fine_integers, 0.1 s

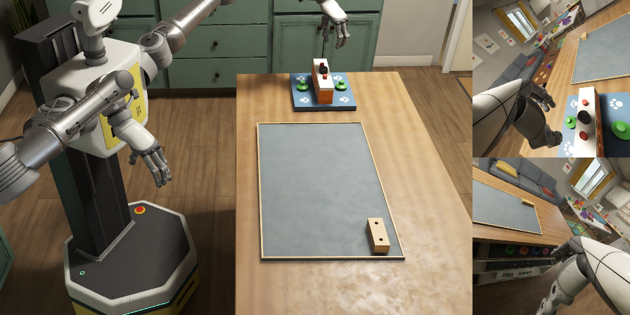R 378 -218 196, 0 0 -100, 98 -21 0, 104, tips 9 -10 133, 25 112 135, 7 113 135, -11 113 131. L 583 684 203, 6 0 -100, -90 42 -5, 49, tips 13 -18 134, 25 -84 136, 7 -83 135, -11 -43 71. Base. Camera 1056 -998 1052, -36 68 -63, 89 45 -2
37845,-21798,19586,-24419,-19755,53,10370,876,-1001,13306,2489,11228,13491,652,11270,13534,-1136,11311,13134,58337,68401,20332,-16615,26101,-524,4935,1321,-1794,13416,2530,-8365,13570,706,-8333,13516,-1070,-4320,7130,0,0,0

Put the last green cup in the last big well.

done
